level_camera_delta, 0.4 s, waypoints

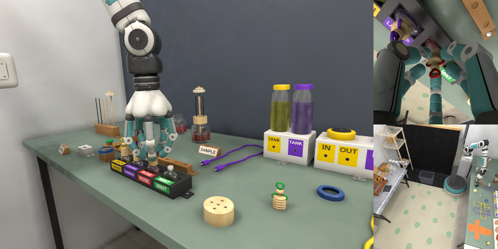R -91 170 488, 0 100 0, 69 0 -73, 31, tips 0 -24 146, 22 -7 146, 14 19 146, -14 19 146, -23 -7 146. Base. Camera 249, -1 21 98, 100 5 0

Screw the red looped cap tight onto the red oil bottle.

R500500500500401500501t500500500i500500500m500500500r500499500l500500500 B500500500
